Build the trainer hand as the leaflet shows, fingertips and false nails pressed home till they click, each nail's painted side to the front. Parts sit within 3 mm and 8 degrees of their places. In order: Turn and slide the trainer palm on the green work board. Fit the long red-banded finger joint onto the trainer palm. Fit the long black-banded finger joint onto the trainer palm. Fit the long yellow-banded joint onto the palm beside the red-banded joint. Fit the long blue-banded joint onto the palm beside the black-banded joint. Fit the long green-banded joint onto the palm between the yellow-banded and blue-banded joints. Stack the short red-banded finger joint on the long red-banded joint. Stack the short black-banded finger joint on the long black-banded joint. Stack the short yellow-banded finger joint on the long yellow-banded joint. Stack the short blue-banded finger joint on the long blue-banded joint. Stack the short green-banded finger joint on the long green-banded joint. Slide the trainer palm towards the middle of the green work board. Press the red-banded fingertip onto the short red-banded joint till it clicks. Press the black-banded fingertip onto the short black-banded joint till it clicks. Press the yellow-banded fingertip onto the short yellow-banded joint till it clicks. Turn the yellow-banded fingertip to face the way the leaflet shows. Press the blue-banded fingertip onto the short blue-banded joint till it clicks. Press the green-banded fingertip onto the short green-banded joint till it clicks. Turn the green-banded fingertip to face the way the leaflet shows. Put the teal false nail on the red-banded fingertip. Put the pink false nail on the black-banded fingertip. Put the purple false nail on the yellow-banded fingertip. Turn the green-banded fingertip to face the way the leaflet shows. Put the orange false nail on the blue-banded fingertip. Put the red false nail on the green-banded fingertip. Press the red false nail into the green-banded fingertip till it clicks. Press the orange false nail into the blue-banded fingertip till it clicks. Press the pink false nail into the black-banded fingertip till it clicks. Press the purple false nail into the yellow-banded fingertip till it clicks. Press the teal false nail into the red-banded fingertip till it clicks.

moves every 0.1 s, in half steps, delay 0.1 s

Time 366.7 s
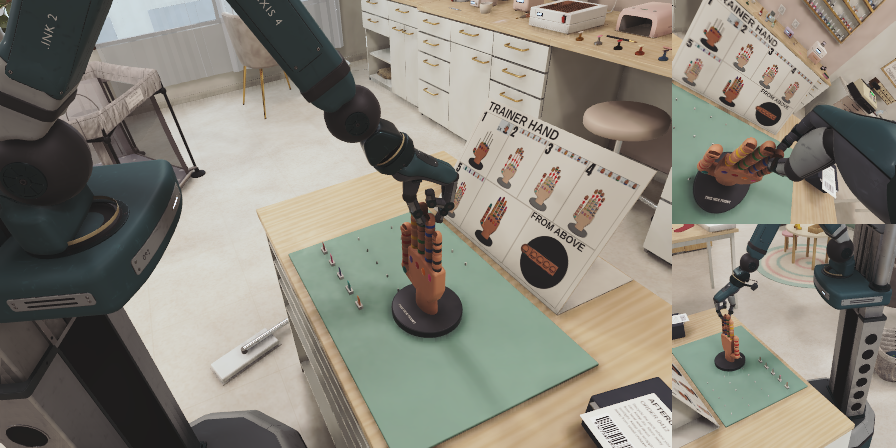C536 R521610402500600501599500513006t517532624i516562626m507544565e443486386

Rt499494500i500505500m500498504
Rt499497500m500498504
Rm500498504
Rm500500502
Rm500500502
Rm500501502
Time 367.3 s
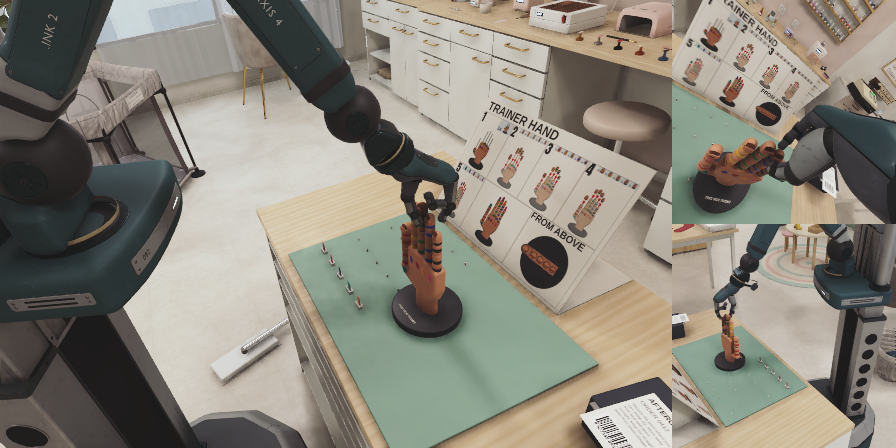C536 R521610402500600501599500513012t516527624i516567626m507542572e443486386

hold
Rm500501502
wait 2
R502482498498500502500m499501501
R502466496497498506500
R503468492493494513500
R505484486488490521500
